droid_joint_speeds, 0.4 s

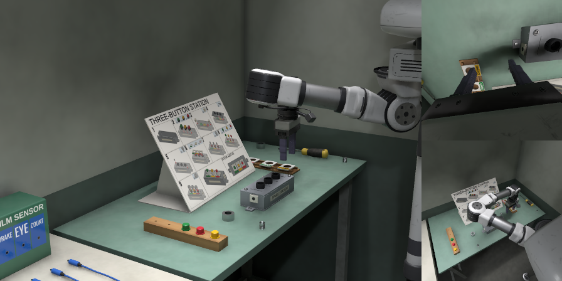R joints -42 102 96 123 83 79 94, 622 -128 90, -1 1 -100, -12 99 1, 71. Torso joints 629. Camera -209 1552 675, 54 -80 -28, -83 -56 -1

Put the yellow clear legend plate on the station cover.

[0.47, -0.14, 0.17, -0.44, 0.13, -0.04, 0.20, 0.33, 0.000]
